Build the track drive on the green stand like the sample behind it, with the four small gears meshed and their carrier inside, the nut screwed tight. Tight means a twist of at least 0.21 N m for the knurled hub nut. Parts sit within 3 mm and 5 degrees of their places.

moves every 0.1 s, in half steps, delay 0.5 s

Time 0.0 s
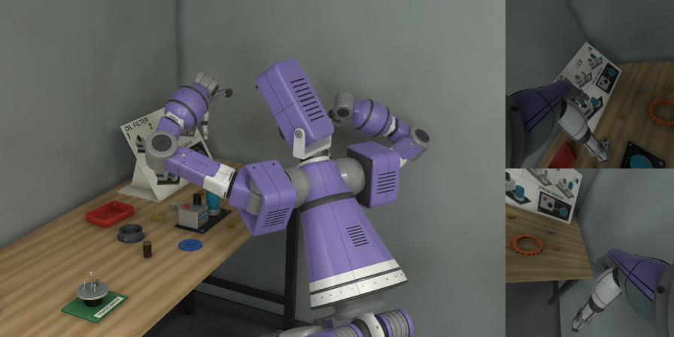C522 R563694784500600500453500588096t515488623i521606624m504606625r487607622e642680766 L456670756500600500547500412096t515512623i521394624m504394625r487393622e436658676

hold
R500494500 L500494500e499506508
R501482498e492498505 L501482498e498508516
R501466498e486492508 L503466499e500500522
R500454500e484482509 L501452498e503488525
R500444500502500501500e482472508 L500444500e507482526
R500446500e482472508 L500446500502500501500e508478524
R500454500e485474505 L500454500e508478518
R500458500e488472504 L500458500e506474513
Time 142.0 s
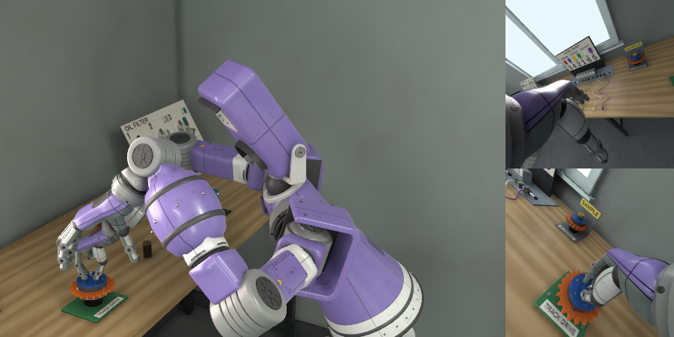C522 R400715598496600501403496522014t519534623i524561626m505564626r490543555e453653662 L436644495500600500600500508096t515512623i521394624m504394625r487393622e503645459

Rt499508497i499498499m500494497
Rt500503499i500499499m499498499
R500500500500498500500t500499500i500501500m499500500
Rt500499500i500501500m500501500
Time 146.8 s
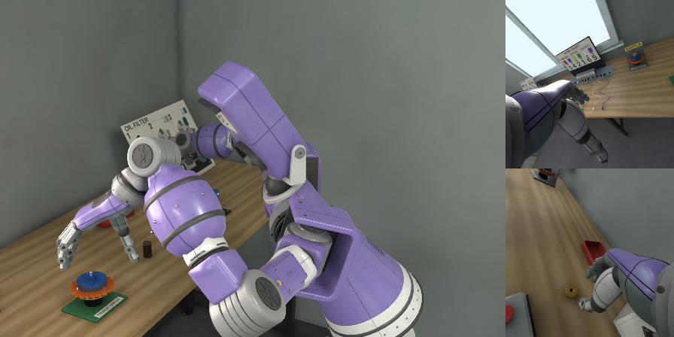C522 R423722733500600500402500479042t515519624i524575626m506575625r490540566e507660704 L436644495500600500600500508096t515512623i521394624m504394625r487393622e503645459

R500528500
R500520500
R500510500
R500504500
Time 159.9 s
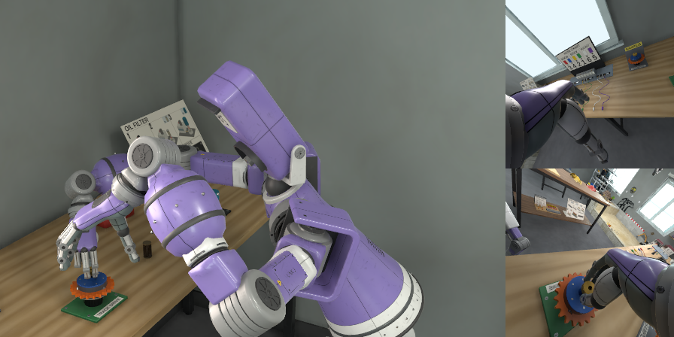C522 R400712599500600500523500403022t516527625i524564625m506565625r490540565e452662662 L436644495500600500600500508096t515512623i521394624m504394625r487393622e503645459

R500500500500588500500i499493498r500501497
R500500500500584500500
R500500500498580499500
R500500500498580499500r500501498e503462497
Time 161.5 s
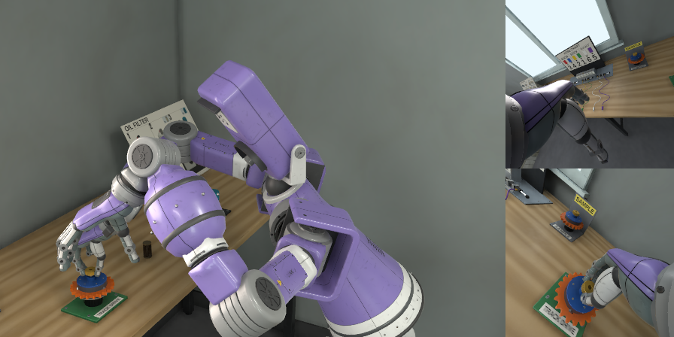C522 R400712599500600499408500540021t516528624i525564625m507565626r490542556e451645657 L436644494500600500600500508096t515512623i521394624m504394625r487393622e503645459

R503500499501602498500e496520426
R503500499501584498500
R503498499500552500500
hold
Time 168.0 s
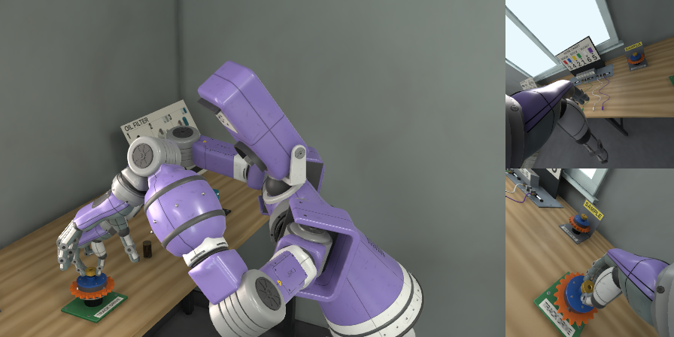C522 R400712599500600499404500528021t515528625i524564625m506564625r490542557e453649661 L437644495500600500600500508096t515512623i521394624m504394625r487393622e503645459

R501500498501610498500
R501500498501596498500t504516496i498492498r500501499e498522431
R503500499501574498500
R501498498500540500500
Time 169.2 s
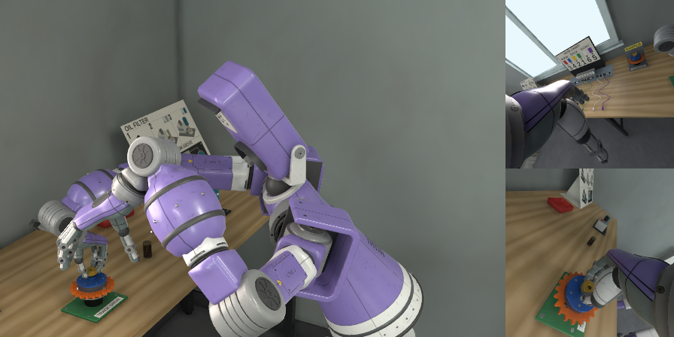C522 R400712599500600500546500589021t516529625i524565626m506564625r490543556e445651621 L436644495500600500600500508096t515512623i521394624m504394625r487393622e503645459

R500500500500438500500t500498500i500503500m500503500
R500500500500412500500t500497500m500503500
R500500500500394500500e508456563
R500500500500386500500m500500499r500498504
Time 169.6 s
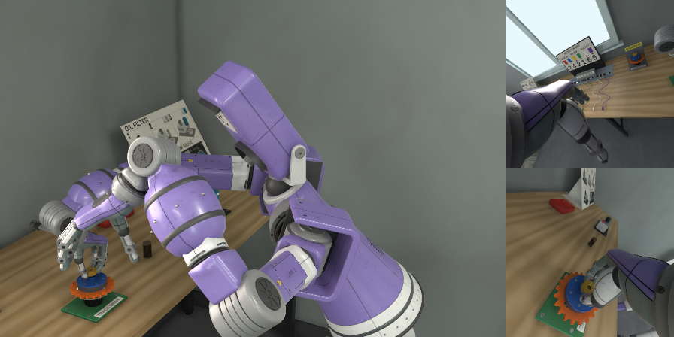C522 R400712599500600500543500590024t516527625i524566626m506565626r490543556e445651621 L437644495500600500600500508096t515512623i521394624m504394625r487393622e503645459

R502500501500388500500t499500500r500497506e519460580
R502500501500384500500m501500500r500497507
R502500501500388500500r500499506e526480589
R500498500500386500500t500501499
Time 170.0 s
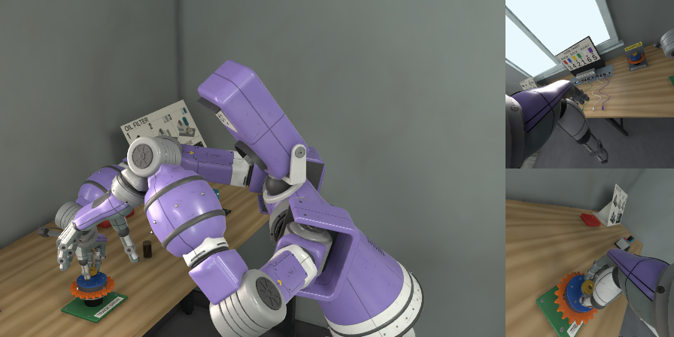C522 R400713599500600500496500600030t516524625i524569626m506569626r490543556e445646628 L436644494500600500600500508096t515512623i521394624m504394625r487393622e503645459

R500500500498386499500e536498595
R500500500498386499500r500500501
R499500502498390499500e537508576
R499500502498404499500
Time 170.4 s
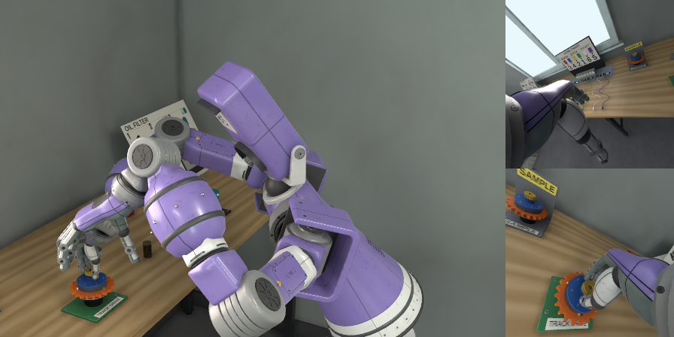C522 R400713599500600500425500566030t515524625i524569626m506569625r490540563e449638643 L436644495500600500600500508096t515512623i521394624m504394625r487393622e503646459

R499500502498418499500
R497500501498428499500
R496500500498428499500
R496500500498432499500e501552520
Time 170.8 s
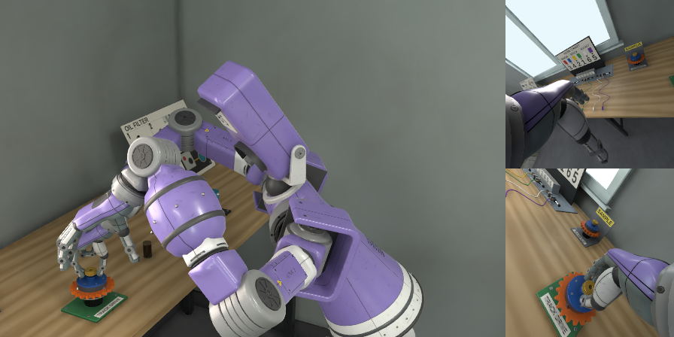C522 R400713598500600501400500491029t515525624i524569626m507569625r490540565e456637662 L436644495500600500600500508096t515512623i521394624m504394625r487393622e503645459

R497500501498432499500e494576515 Le497500501
R499500502500424500500e489588502
R499500502499412502500e478584479
R500502500500406500500
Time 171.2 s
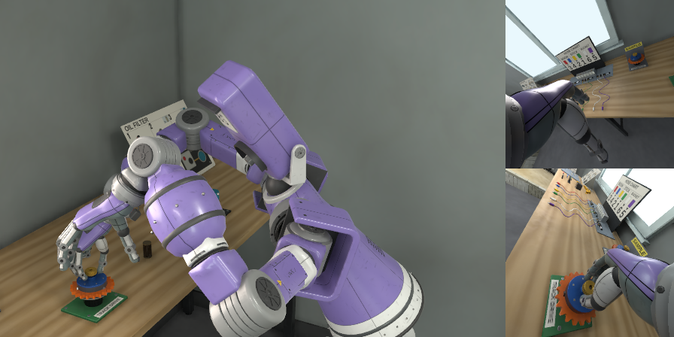C522 R400713599500600501423501436029t515525624i524569626m507569625r490540566e460639671 L436644495500600500600500508096t515512623i521394624m504394625r487393622e503645459

R500502500498412499500
R501500498500426500500
R500500500500460500500
hold
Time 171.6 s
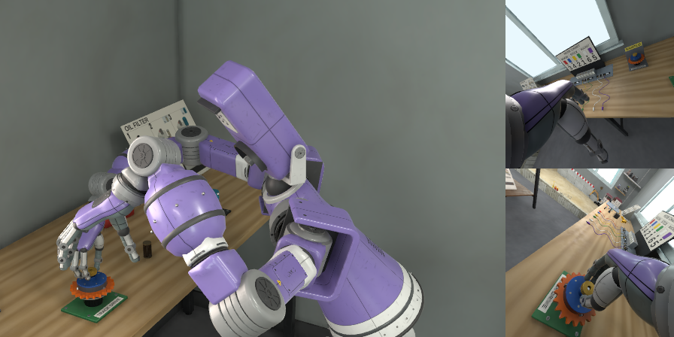C522 R400712599500600501465501406030t516525624i524569626m507569625r490540566e459652673 L436644495500600500600500508096t515512623i521394624m504394625r487393622e503645459

R500500500502498501500
hold
Rt499503501i500494500m500496500
Ri500493500m500495500
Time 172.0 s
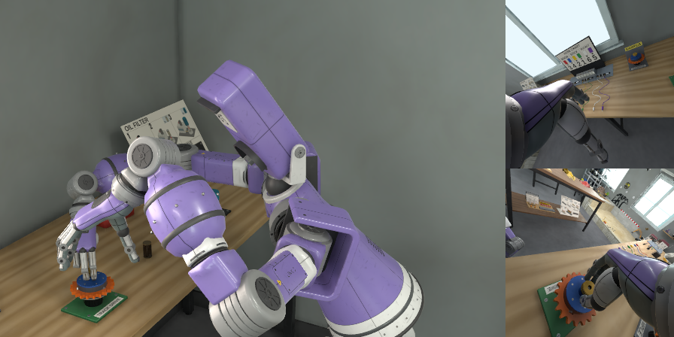C522 R400713599500600499520499402030t516525624i524569626m507569625r490540566e453662663 L436644495500600500600500508096t515512623i521394624m504394625r487393622e503645459

Rt499500500i500493499m500495500
Ri500493500m500495500
Rt500505499i500497499m500499499
Rt501511498i499496499m500498499r500500499
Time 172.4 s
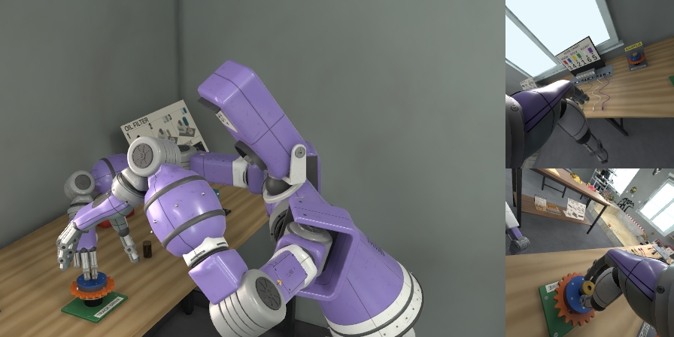C522 R400713599500600500523500403030t516525624i524569626m507569625r490540566e452662661 L436644495500600500600500508096t515512623i521394624m504394625r487393622e503645459

Rt501517496i499494497m499496497r500500497
Rt501518495i498492497m499494497
R500500500500510500500t501516496i498491497m500493497r500500497
R498500499500536500500m500494498r500500497
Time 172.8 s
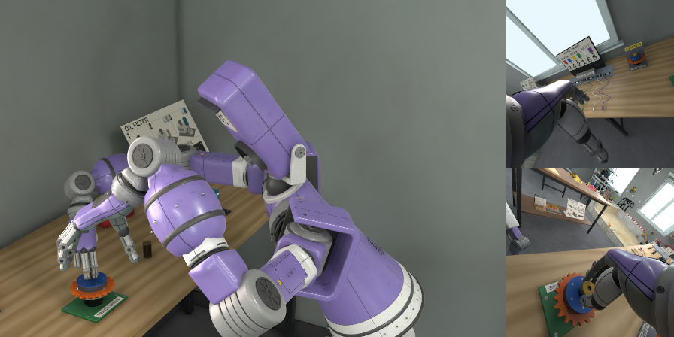C522 R400712598500600500523500403024t515524625i524562626m507564626r490540566e452662661 L437644494500600500600500508096t515512623i521394624m504394625r487393622e503645459

R498500499500562500500e528484551
R500500500499580502500r500501497
R500500500499590502500e535454554
R500500500500588500500r500501497
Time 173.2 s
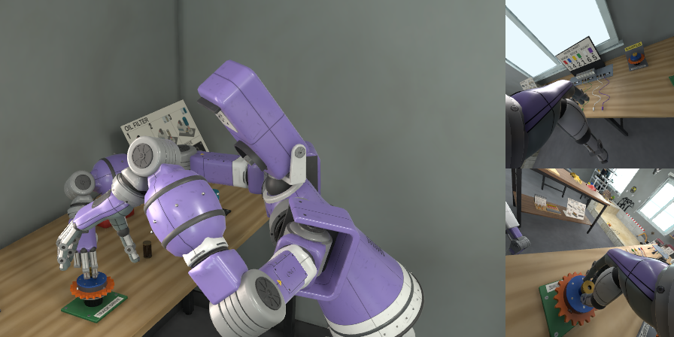C522 R400713599500600500522500402021t515527624i524563626m506564625r490540563e452662661 L436644495500600500600500508096t515512623i521394624m504394625r487393622e503645459

R500500500498584499500
R500502500498580499500
R500502500498580499500t503515496r500501499e502488501 Le500502500
R500500500500586500500
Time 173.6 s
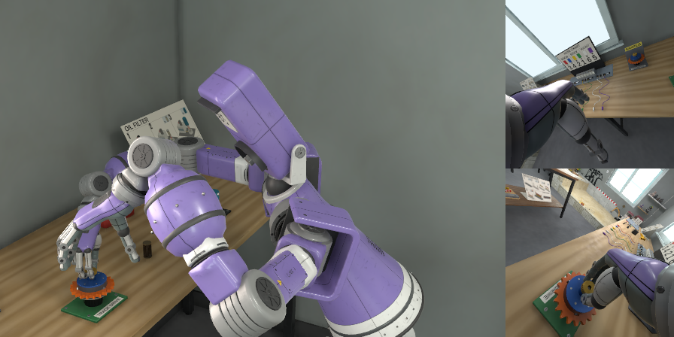C522 R400713599500600501477501403021t514528624i524563626m506564625r490541559e457659670 L437644495500600500600500508096t515512623i521394624m504394625r487393622e503645459

R500500500500590500500
R500500500500602500500
R500500500500612500500
R500500500502618501500e454496414
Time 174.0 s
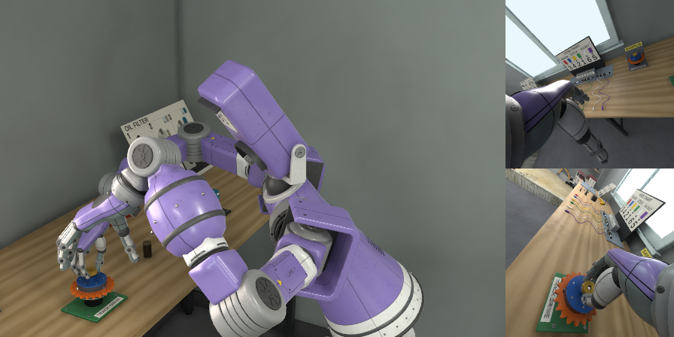C522 R400713599500600500426500432021t514528624i524563626m506564625r490542557e461650675 L436644495500600500600500508096t515512623i521394624m504394625r487393622e503645459

R500500500503618499500
R500500500503618499500e460500397
R500500500501620498500
R503502499501616498500e475492396
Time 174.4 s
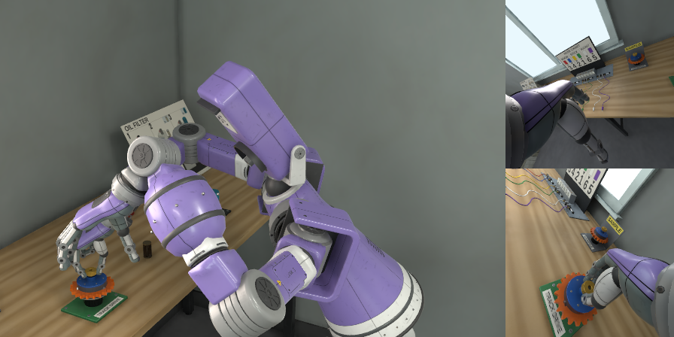C522 R400713599500600499400500492021t514528624i524563626m506564625r490542556e458650670 L436644495500600500600500508096t515512623i521394624m504394625r487393622e503645459

R503502499501618496500e484472391
R503500499503618499500e491476394
R501498498503616499500
R501500498501598498500e497522428
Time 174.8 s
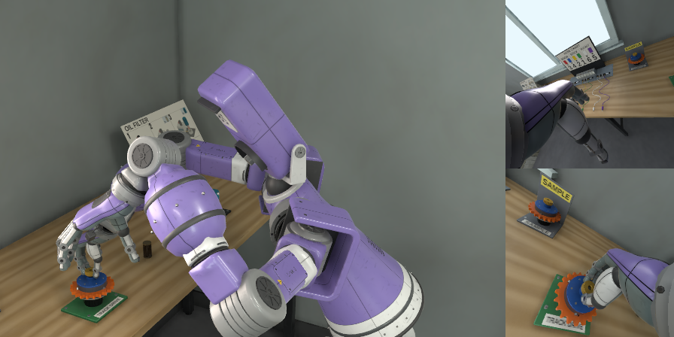C522 R400713599500600499427500568021t514528624i524563626m506564625r490542556e449650652 L436644495500600500600500508096t515512623i521394624m504394625r487393622e503645459

R503500499499578497500t505515496r500501499
R501498496500546500500
hold
R501500498
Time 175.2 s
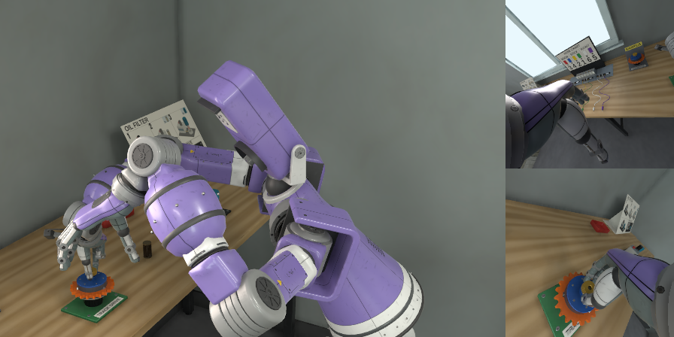C522 R400713599499600500501500600021t514528624i524563626m506564625r490542556e445647632 L436644494500600500600500508096t515512623i521394624m504394625r487393622e503645459

hold
Rt501510498i499492498m500495499
R501500498500498500500t500503500i500498500m500499500
R501500498500496500500t500499500i500501500m500501500
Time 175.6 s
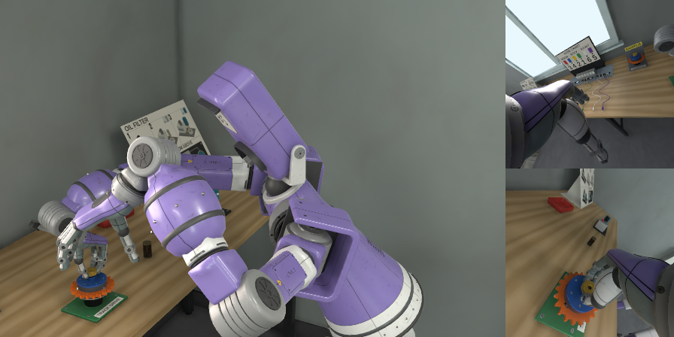C522 R400713599500600500546500589021t515528624i524564626m506564625r490543556e445651621 L436644495500600500600500508096t515512623i521394624m504394625r487393622e503645459

R499502497500494500500t500499500i499501500m500501500
R498502499498488499500t500498499i499502499m500502499e500490504
R500502500498466499500t500497500m500502500
R500500500500438500500i500502500m500503500
R500500500500410500500m500502500
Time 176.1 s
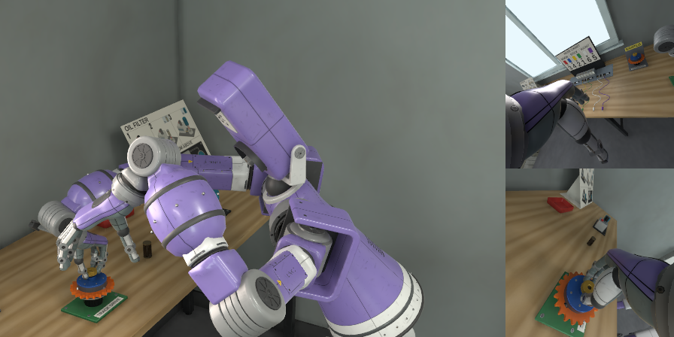C522 R400713599500600500545500589022t516528625i524564626m506565626r490543556e445651621 L436644495500600500600500508096t515512623i521394624m504394625r487393622e503645459

R500500500500394500500i500501500m500501500e508456563
R500498500500388500500i500502500m500499500r500499502
R500498500500386500500t500501500i500501500m500499500r500498506e519458580
R502500501498384499500r500497506
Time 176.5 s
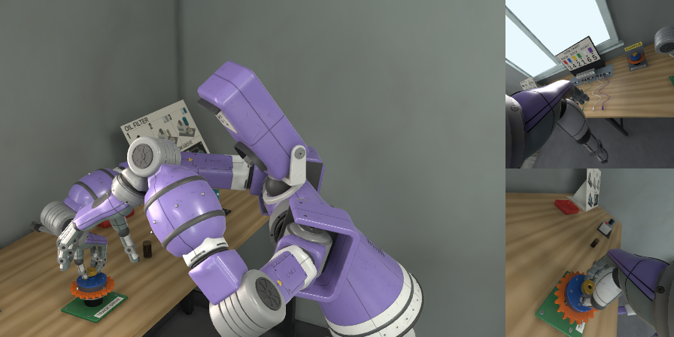C522 R400713599500600500535500594027t516526624i524567626m506568625r490543556e445649622 L436644494500600500600500508096t515512623i521394624m504394625r487393622e503645459

R502500501498386499500t499501500i500499500r500498506e528480596
R502500501498386499500r500499505
R500500500498388499500e536498595
R499500502497386501500
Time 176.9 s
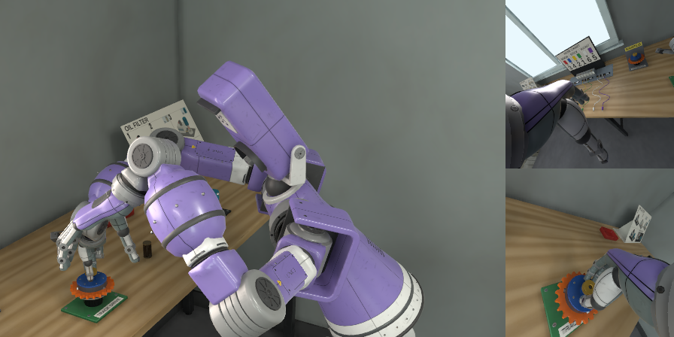C522 R400713598500600500466500594030t516524625i524569626m506569625r490543556e446641634 L436644495500600500600500508096t515512623i521394624m504394625r487393622e503645459

R499500502497390501500r500500501e537508576
R499500502498404499500
R497500501498420499500
R497500501498428499500
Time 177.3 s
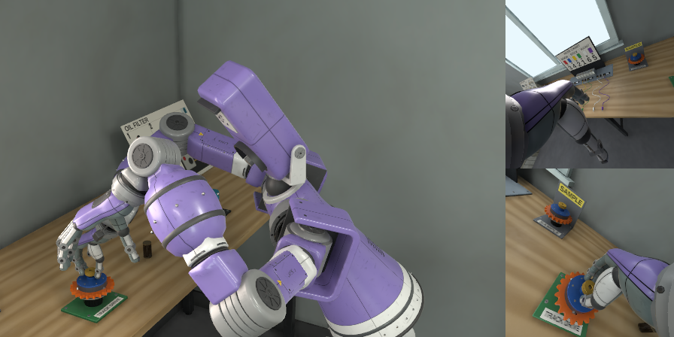C522 R400713598501600500408501538029t515525625i524569626m506569625r490540564e452637653 L436644495500600500600500508096t515512623i521394624m504394625r487393622e503645459

R496500500498432499500
R496498500498432499500e498554516
R497500501500430500500e494578515 Le497500501
R497502503500422500500e489594502
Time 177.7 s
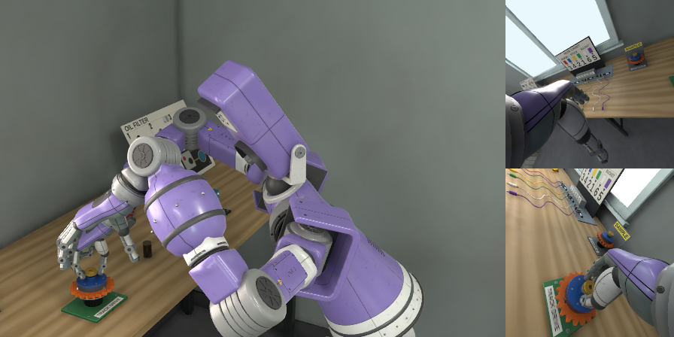C522 R400713598500600501407501463029t515525625i524569626m506569625r490540566e459638668 L437644495500600500600500508096t515512623i521394624m504394625r487393622e503645459

R497502501498412499500
R500502500498404499500
R501498498497412501500
R503502499500432500500
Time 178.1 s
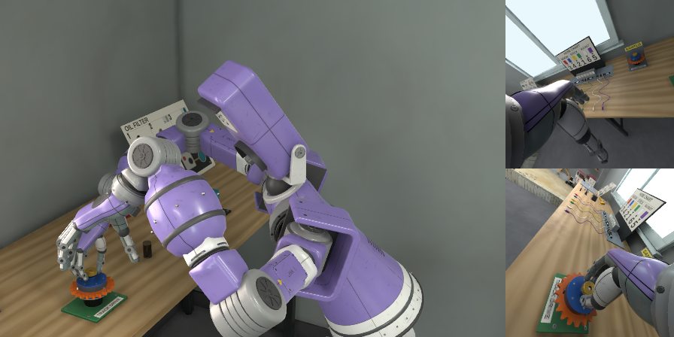C522 R400713598501600500436501423029t515524625i524569626m506569625r490540566e460644672 L437644495500600500600500508096t515512623i521394624m504394625r487393622e503645459

R501502498500462500500
hold
R500500500
Rt500501499
